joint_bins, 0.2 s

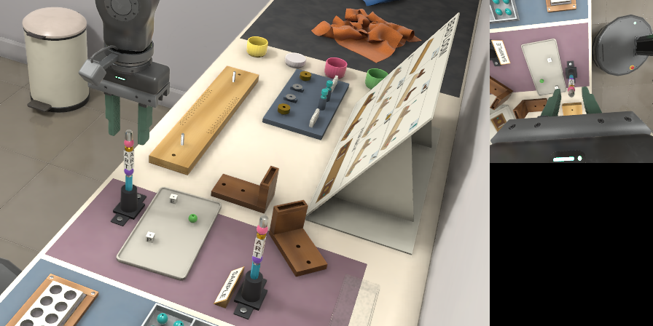R joints -7 29 89 0 62 103, 522 -10 984, 0 0 -100, -100 10 0, 40. Torso joints 442. Camera 849 -772 1571, -14 78 -61, 96 26 11

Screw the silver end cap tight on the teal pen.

128 127 128 128 129 128 97 128
